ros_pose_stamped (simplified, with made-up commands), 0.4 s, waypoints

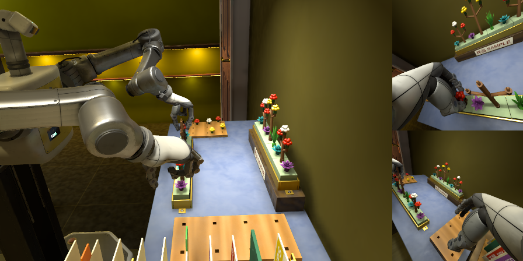R 569 -386 230, -6 33 -94, 91 40 8, 69, tips 12 9 134, 26 93 136, 7 93 135, -11 43 71. L 573 97 138, -1 1 -100, -87 -50 0, 19, tips 14 -26 134, 26 -61 136, 6 -61 135, -11 -45 64. Base. Camera 640 -918 586, -2 91 -42, 100 0 -5
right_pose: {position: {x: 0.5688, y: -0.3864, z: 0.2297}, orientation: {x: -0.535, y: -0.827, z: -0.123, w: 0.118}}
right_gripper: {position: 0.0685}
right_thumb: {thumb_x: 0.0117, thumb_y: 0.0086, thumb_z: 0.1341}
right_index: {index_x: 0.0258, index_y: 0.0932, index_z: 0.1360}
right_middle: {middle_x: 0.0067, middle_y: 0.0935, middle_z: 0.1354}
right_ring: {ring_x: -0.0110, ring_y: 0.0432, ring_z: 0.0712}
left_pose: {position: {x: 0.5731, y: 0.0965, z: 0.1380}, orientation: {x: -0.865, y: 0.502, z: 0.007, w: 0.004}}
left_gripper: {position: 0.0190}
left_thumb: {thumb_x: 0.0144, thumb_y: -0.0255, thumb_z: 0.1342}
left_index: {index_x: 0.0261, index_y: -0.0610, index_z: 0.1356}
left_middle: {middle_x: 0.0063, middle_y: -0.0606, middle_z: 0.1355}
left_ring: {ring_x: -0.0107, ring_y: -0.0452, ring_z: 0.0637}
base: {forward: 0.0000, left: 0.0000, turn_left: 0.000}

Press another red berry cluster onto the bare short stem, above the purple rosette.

right_pose: {position: {x: 0.5689, y: -0.3866, z: 0.2296}, orientation: {x: -0.535, y: -0.827, z: -0.123, w: 0.118}}
right_gripper: {position: 0.0687}
right_thumb: {thumb_x: 0.0113, thumb_y: 0.0085, thumb_z: 0.1341}
right_index: {index_x: 0.0258, index_y: 0.0933, index_z: 0.1360}
right_middle: {middle_x: 0.0067, middle_y: 0.0934, middle_z: 0.1354}
right_ring: {ring_x: -0.0111, ring_y: 0.0440, ring_z: 0.0707}
left_pose: {position: {x: 0.5744, y: 0.0937, z: 0.1352}, orientation: {x: -0.855, y: 0.518, z: 0.013, w: 0.013}}
left_gripper: {position: 0.0019}
left_thumb: {thumb_x: 0.0139, thumb_y: -0.0445, thumb_z: 0.1292}
left_index: {index_x: 0.0236, index_y: -0.0515, index_z: 0.1316}
left_middle: {middle_x: 0.0063, middle_y: -0.0516, middle_z: 0.1310}
left_ring: {ring_x: -0.0107, ring_y: -0.0454, ring_z: 0.0644}
base: {forward: -0.0007, left: 0.0001, turn_left: 0.000}
